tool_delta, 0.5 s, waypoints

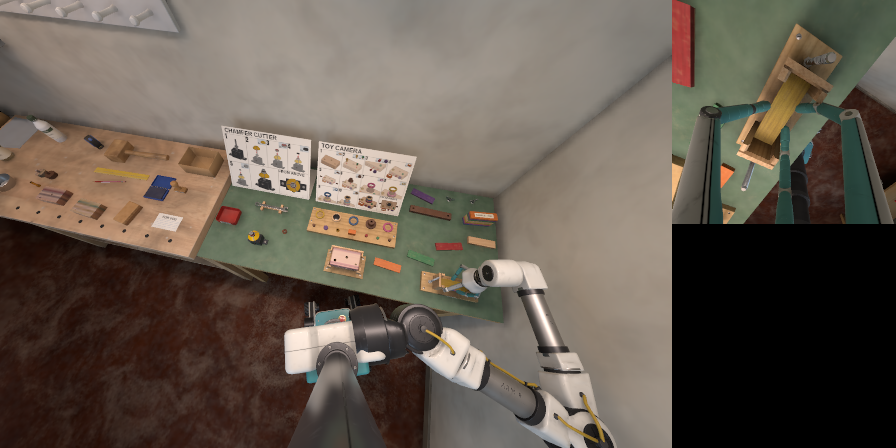R 477 950 146, 1 100 2, -21 2 -98, 41, tips 0 -30 199, 20 15 199, -21 15 199. Base. Head -8 66. Camera 1861, -1 91 41, 100 1 0

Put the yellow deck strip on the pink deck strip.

R500500502500500500520t500489500i514505500m487505500 B500500500
